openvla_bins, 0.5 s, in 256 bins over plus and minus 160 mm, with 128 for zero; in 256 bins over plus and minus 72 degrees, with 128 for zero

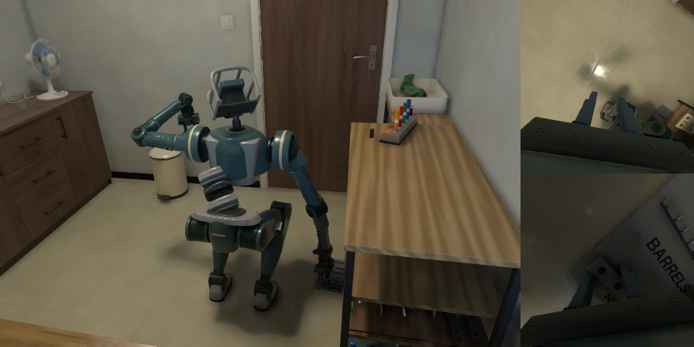R 345 576 2060, 4 89 45, 74 -33 59, 45. L -383 -214 2112, 5 85 53, 100 -7 3, 36. Base. Camera 1486, -5 -89 -45

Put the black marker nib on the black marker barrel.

128 130 126 129 134 131 1 128 128 128 128 128 128 84 128 128 128
